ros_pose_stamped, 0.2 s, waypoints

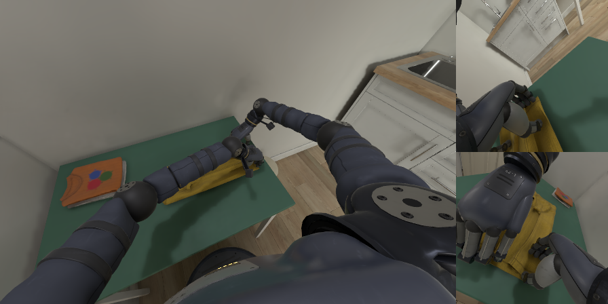R 545 -281 21, -10 0 -99, -1 100 0, 40, tips 15 19 124, 21 74 126, 4 75 125, -12 75 122, -28 77 109. L 436 -282 21, 10 0 -99, -1 100 0, 40, tips 15 -20 124, 21 -74 125, 4 -75 125, -13 -75 122, -28 -77 109. Base. Head -23 52. Camera 119 -30 630, 56 -24 -79, -40 -92 0
right_pose: {position: {x: 0.5446, y: -0.2805, z: 0.0209}, orientation: {x: 0.007, y: -0.999, z: 0.001, w: 0.053}}
right_gripper: {position: 0.0402}
right_thumb: {thumb_x: 0.0151, thumb_y: 0.0194, thumb_z: 0.1245}
right_index: {index_x: 0.0209, index_y: 0.0745, index_z: 0.1257}
right_middle: {middle_x: 0.0037, middle_y: 0.0746, middle_z: 0.1252}
right_ring: {ring_x: -0.0122, ring_y: 0.0746, ring_z: 0.1216}
right_little: {little_x: -0.0277, little_y: 0.0772, little_z: 0.1093}
left_pose: {position: {x: 0.4356, y: -0.2822, z: 0.0212}, orientation: {x: -0.006, y: 0.999, z: -0.002, w: 0.052}}
left_gripper: {position: 0.0398}
left_thumb: {thumb_x: 0.0151, thumb_y: -0.0196, thumb_z: 0.1241}
left_index: {index_x: 0.0212, index_y: -0.0740, index_z: 0.1251}
left_middle: {middle_x: 0.0038, middle_y: -0.0747, middle_z: 0.1252}
left_ring: {ring_x: -0.0126, ring_y: -0.0749, ring_z: 0.1216}
left_little: {little_x: -0.0278, little_y: -0.0770, little_z: 0.1090}
base: {forward: 0.0000, left: 0.0000, turn_left: 0.000}
head: {pan: -0.407, tilt: 0.911}

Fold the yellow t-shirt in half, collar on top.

right_pose: {position: {x: 0.5453, y: -0.2803, z: 0.0202}, orientation: {x: 0.007, y: -0.999, z: 0.001, w: 0.053}}
right_gripper: {position: 0.0400}
right_thumb: {thumb_x: 0.0153, thumb_y: 0.0194, thumb_z: 0.1248}
right_index: {index_x: 0.0209, index_y: 0.0747, index_z: 0.1257}
right_middle: {middle_x: 0.0037, middle_y: 0.0745, middle_z: 0.1257}
right_little: {little_x: -0.0277, little_y: 0.0778, little_z: 0.1094}
left_pose: {position: {x: 0.4363, y: -0.2824, z: 0.0203}, orientation: {x: -0.006, y: 0.999, z: -0.002, w: 0.052}}
left_gripper: {position: 0.0401}
left_thumb: {thumb_x: 0.0145, thumb_y: -0.0191, thumb_z: 0.1241}
left_index: {index_x: 0.0212, index_y: -0.0742, index_z: 0.1251}
left_middle: {middle_x: 0.0037, middle_y: -0.0751, middle_z: 0.1252}
left_ring: {ring_x: -0.0126, ring_y: -0.0747, ring_z: 0.1216}
left_little: {little_x: -0.0277, little_y: -0.0773, little_z: 0.1090}
